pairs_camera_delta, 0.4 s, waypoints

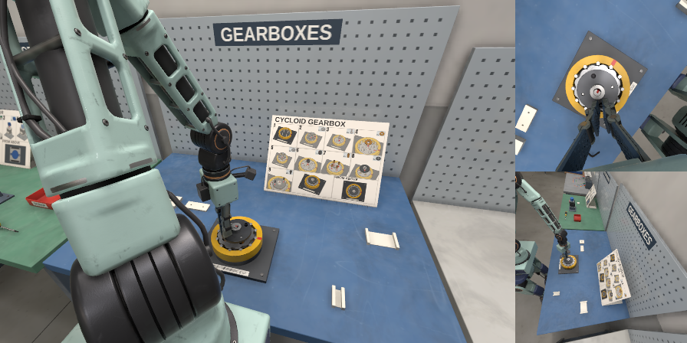R -89 159 654, 3 84 54, 52 45 -73, 8. Base. Camera 584, -3 -84 -54

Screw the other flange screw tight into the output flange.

position x=-1 y=+0 z=+0 rotation rx=+0.4 ry=+10.5 rz=+6.8 grip=-8 | base forward=+0 left=+0 turn_left=+0.0
